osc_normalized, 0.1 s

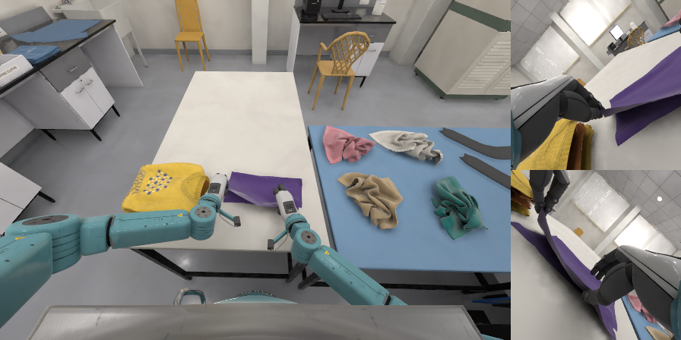R 458 -82 832, 56 10 -82, 81 14 57, 36, tips 15 21 125, 21 72 126, 4 72 125. L 493 112 862, 48 -3 -88, -88 4 -48, 0, tips 12 -46 124, 21 -47 125, 3 -49 124. Base. Head 0 52. Camera 116 0 1447, 62 0 -79, 0 -100 0

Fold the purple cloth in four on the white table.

[-0.003, -0.057, 0.000, 0.004, 0.003, -0.051, 0.25, 0.000, 0.000, 0.000, 0.000, 0.000, 0.000, 0.000, 0.000, 0.000, 0.000, 0.000, 0.000, 0.000, 0.000, 0.000, 0.99, 0.000, 0.000, 0.000, 0.000, 0.000, 0.000, 0.000, 0.000, 0.000, 0.000, 0.000, 0.000, 0.000, 0.000]
